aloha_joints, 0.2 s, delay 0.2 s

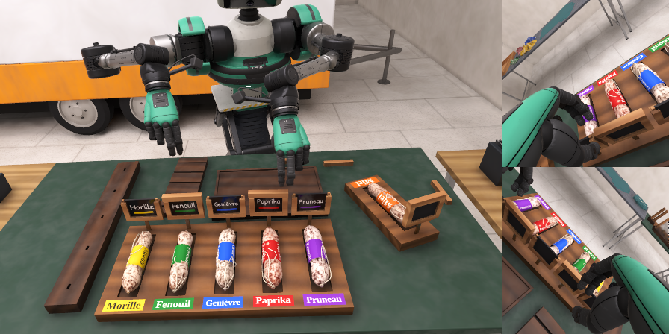R joints 106 76 -84 111 75 -73 38, 526 -325 1048, 0 0 -100, 100 -2 0, 24, tips 15 27 124, 23 67 126, 6 66 125, -10 40 66, -22 39 60. L joints 99 -1 -84 54 58 -68 50, 668 -93 1002, 6 -1 -100, -99 16 -6, 33, tips 15 -23 125, 24 -71 126, 7 -70 125, -10 -40 66, -21 -39 59. Torso joints 233. Base. Camera 1283 -312 1485, -80 18 -57, 26 96 -5
[1.731, -0.011, -1.467, 0.937, 1.008, -1.178, 0.866, 0.34, 0.015, -0.023, 0.125, 0.024, -0.071, 0.126, 0.007, -0.070, 0.125, -0.010, -0.040, 0.066, -0.021, -0.039, 0.059, 1.858, 1.335, -1.464, 1.939, 1.309, -1.275, 0.655, 0.25, 0.015, 0.027, 0.124, 0.023, 0.067, 0.126, 0.006, 0.066, 0.125, -0.010, 0.040, 0.066, -0.022, 0.039, 0.060, 0.233, 0.000, 0.000, 0.000]

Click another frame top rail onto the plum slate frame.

[1.749, 0.220, -1.475, 1.171, 0.944, -1.378, 1.141, 0.35, 0.015, -0.022, 0.125, 0.024, -0.071, 0.126, 0.007, -0.071, 0.125, -0.010, -0.041, 0.065, -0.021, -0.039, 0.059, 1.859, 1.334, -1.463, 1.939, 1.309, -1.277, 0.655, 0.25, 0.015, 0.027, 0.124, 0.023, 0.067, 0.126, 0.006, 0.066, 0.125, -0.010, 0.040, 0.066, -0.021, 0.039, 0.060, 0.233, 0.000, 0.000, 0.000]
